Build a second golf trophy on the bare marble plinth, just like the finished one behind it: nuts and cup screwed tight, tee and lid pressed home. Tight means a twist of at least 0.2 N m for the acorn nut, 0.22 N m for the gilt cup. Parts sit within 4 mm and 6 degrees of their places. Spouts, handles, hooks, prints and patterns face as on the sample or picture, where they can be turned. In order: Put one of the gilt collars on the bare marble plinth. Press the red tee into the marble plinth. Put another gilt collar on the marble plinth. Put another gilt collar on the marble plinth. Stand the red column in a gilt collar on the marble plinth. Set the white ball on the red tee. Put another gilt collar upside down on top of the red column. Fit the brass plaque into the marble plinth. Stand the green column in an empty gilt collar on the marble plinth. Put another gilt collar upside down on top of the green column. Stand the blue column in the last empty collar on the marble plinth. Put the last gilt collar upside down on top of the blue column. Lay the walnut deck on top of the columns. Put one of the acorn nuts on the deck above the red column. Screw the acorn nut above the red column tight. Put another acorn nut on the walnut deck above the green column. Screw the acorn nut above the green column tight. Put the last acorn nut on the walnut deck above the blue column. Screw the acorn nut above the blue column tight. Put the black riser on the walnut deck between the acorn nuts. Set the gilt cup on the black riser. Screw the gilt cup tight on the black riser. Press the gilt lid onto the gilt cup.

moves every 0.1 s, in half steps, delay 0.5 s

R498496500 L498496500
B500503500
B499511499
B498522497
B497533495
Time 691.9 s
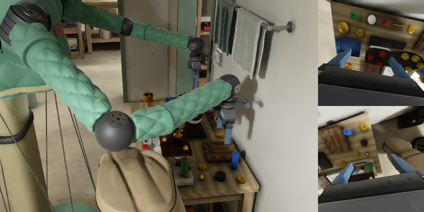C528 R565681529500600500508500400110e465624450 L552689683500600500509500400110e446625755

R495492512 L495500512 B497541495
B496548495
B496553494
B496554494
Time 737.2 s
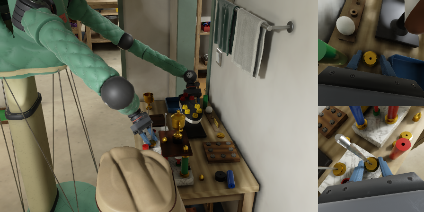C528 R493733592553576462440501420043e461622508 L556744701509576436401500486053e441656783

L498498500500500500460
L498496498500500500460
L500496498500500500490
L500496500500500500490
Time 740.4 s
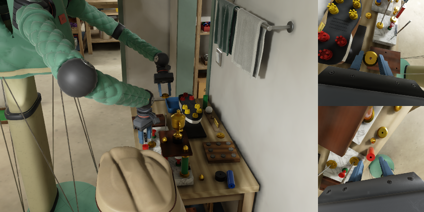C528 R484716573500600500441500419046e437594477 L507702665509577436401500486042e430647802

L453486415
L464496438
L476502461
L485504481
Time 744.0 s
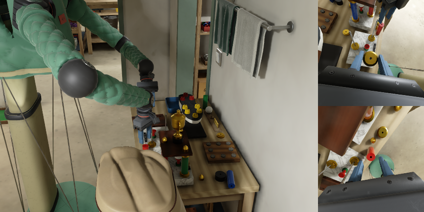C528 R484716573500600500441500420046e437594477 L487699627508576436401500487042e437661780

L496498506
L494498504
L492498500
L494498498
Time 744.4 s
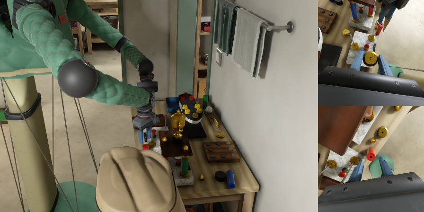C528 R484716573500600500441500420046e437594477 L487700627508576436401500487042e438661780

L498500498
L500502500
L500502502
hold
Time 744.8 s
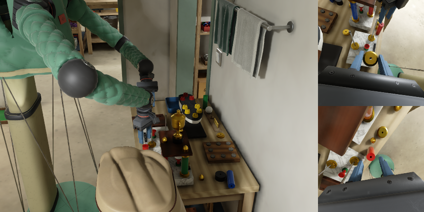C528 R484716573500600500441500420046e437594477 L487699627508576436401500487042e437661780

hold
hold
L496508502
L496516500
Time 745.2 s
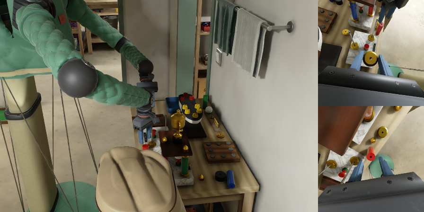C528 R484716573500600500441500419046e437594477 L487700627508576436401500487042e437662780

hold
L498504502
hold
hold
R498514502 L498514502
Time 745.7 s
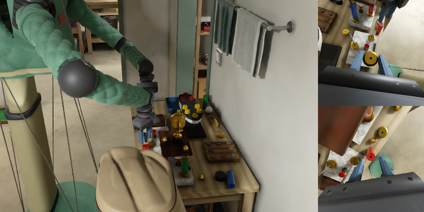C528 R484716573500600500441500420046e437594477 L487702627508576436401500487042e437662780

R498532502 L498534502
R498542500 L496556502
R498542500 L498570502
R498534502 L498582502
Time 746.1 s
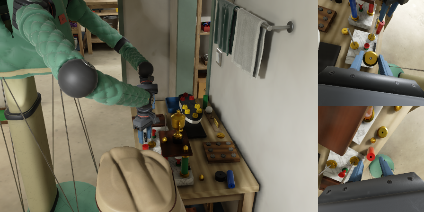C528 R484716573500600500441500419046e437594477 L487703627508576436401500487042e436662780

R498524502 L498582502
R498512502e515506511 L496568502
R498504502 L496552502
R498500502 L498538502
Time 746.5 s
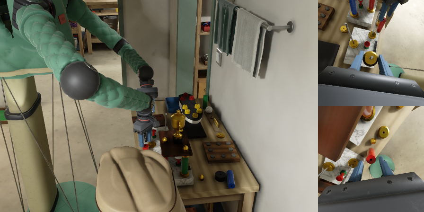C528 R484722573500600500441500419046e438598479 L487710627508576436401500487042e435664779

L498524502
L496512502
L496506502
L498500502
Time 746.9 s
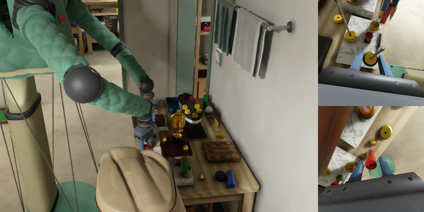C528 R484729573500600500441500419046e440600480 L487727627508576436401500487042e431669776

hold
R498498502500500500460 L498498502500500500513
R498498502500500500460
R496496500500500500460
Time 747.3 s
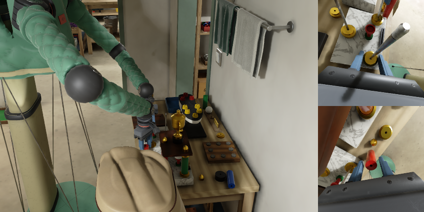C528 R484729573500600500441500419046e440600481 L487734627508576436401500487042e429671775

R496496500500500500460
R498496502500500500490
R498498502500500500490
R498496502500500498490
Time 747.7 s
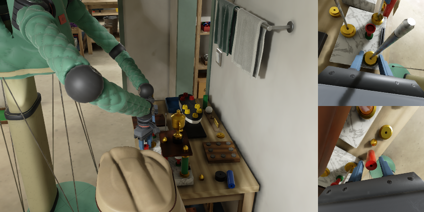C528 R484729573500600500441500420044e440601481 L487734627508576436401500487055e429671775

hold
R498498502500500500500
hold
hold
hold
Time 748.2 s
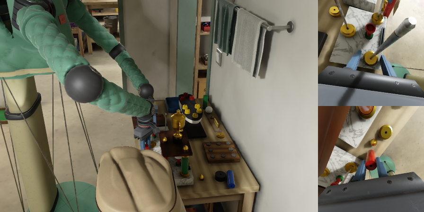C528 R484729573500600500441500420029e440601480 L487734627508576436401500487055e429671775

hold
R498476500 L495482514
R498452502 L496466530500500500503
R496424502e491466486 L505460548502496500500
R496406506e489460485 L516462563504494502500
R500396508e489456485 L531462578506492504500
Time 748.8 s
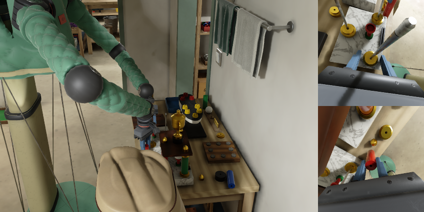C528 R484729573500600500441500420029e440601481 L487734627508576436401500487055e429671775

R507398512 L541466588508490506500
R517398517500502500500 L548470593510488505500
R525406523 L549472589510486505500
R534416534e535470520 L551470587512484507500
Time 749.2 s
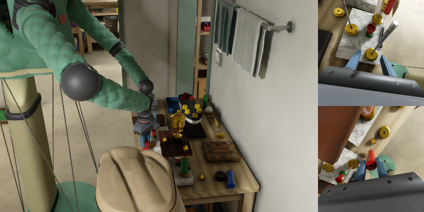C528 R484720573500600500441501420029e438596478 L487729632509577437401500486058e428668780

R543426548 L555470591512484507500
R548444561498502500500 L557470585512484505500
R549454575 L561472587512482505500e519462521
R545466585 L565474582512482505500e525464515
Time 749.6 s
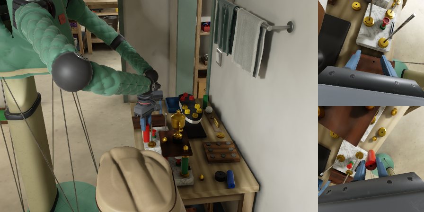C528 R487696576501600501440501420029e435586474 L497722653511582443403497477058e428657793

R541480590 L569474578512482505500
R537490592e583508577 L574476570512482503500
R531496586e577506578 L580480565512482503500
R518504561 L585488553512484503500
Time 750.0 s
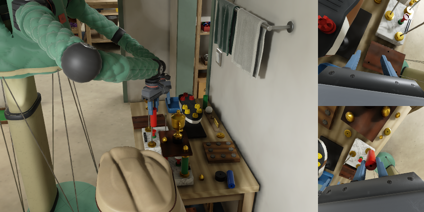C528 R497682587500600500439500421029e447582482 L510716671513587453407495465058e430648800

R508508538 L593492545512484501500
R503506518 L598500530510484501500
R500504506 L599510518510486501500
R498502500 L596522504508490500500
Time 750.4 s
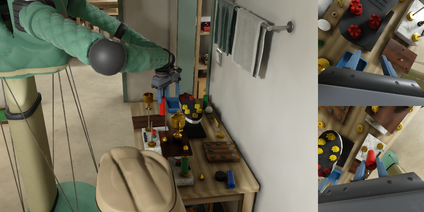C528 R506678604500600500439500421029e460583493 L525711686516591461412496453058e433643802

L598528496506492498500e567506418
L591538489e565508412
L581540485
L553538487
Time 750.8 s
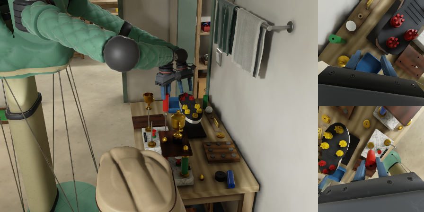C528 R509680614500600499439500421029e467584501 L545711696518594471418498443058e442641796

L529528490
L512518493
L502508496
L498502498
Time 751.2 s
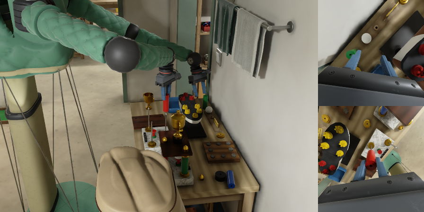C528 R509681614500600500439500421029e468584502 L569719695519595476422500438058e456642778

hold
hold
L498498502
hold
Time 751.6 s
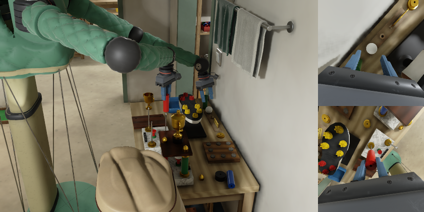C528 R509681614500600500439500420029e467584501 L575725693519595476422500438058e459644773

hold
R496500502
R496504500
R498508500
R498508500502500500500
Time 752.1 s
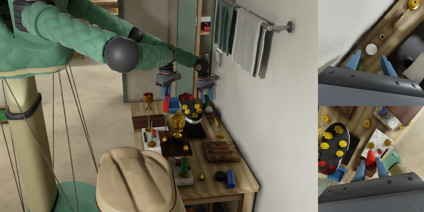C528 R509681614500600500439500421029e467584501 L575725693520595476421500438058e459644772

R498508502
R498508500
R498508500
R496508502
R496508502
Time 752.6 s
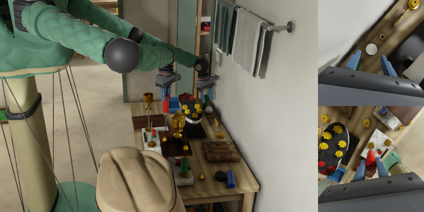C528 R509682614500600500439500421029e467585502 L575725693520595476421501438058e459644772

R496508502
R498508502
R498506502
hold
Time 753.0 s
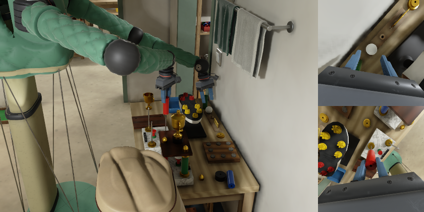C528 R509685613500600501439501421029e467586501 L575725693520595476421500438058e459644772

hold
hold
R498512500 L500518496
R498530500e513514519 L503538490
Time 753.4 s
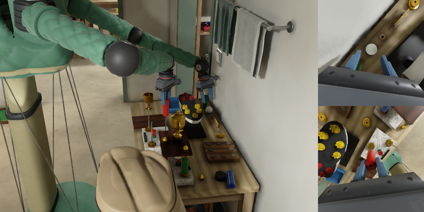C528 R509687614500600501439501421029e467588502 L575725693520595476421500438058e459644772

R498550500 L505548486500498502500
R498560502 L507544486
R496570500 L505538490500500500500
R496570500e512540525 L504526494
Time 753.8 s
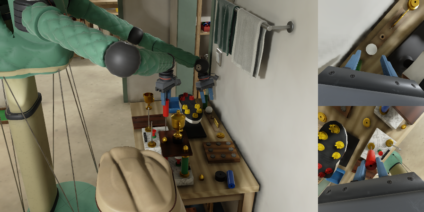C528 R509688614500600501439501421029e467588502 L575725693520595476421501438058e459644772

R496560502 L500512498
R498546502 L498506498
R496532502 L498500500
R498520502
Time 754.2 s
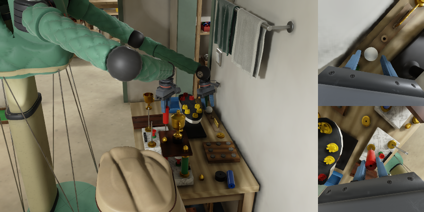C528 R509702613500600501439501421029e469595505 L577737689519595476422499438058e460649764

R498510500
R498504500
hold
hold
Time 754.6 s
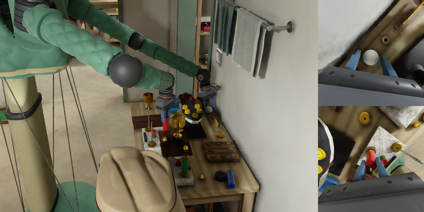C528 R509714614500600501439501421029e469601507 L578740689519595476422500438058e461650762

R496498502500500500513 L498496502498500500460
L498496502498500500460
L498498502500500500460
L498498500500500498460
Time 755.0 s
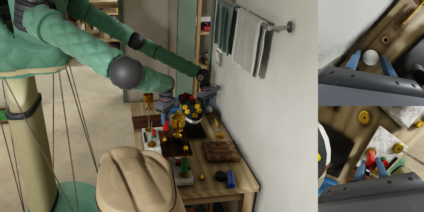C528 R509716613500600501439501421029e469602508 L578740689519595476422500438058e461650762

L498496500500500498490
L496496500500500500490
L496498500500500500490
hold
L498498502
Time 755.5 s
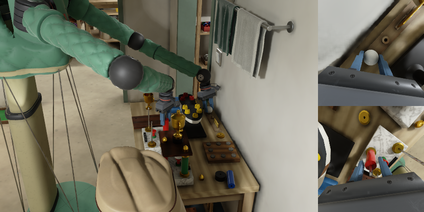C528 R509716614500600501439501421042e469602508 L578740689519595475422499438040e460650762

hold
hold
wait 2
R498476502 L498476500
R498452500498500500518e508476502 L498452498e516480497
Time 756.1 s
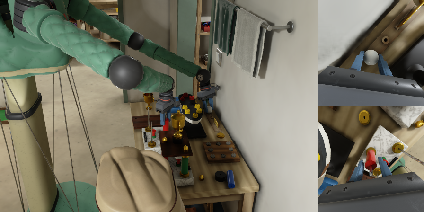C528 R509716613500600501439501421042e469602508 L578740689519595475422500438040e460650762

R492432498498494500500e506464496 L498424492
R482428497500488500500e499466490 L493408482
R465436488500482500500e491468481 L482402471
R453446477500478500500 L474400463
R437464458500472500500 L461410458
R430476442500466500500 L451420451
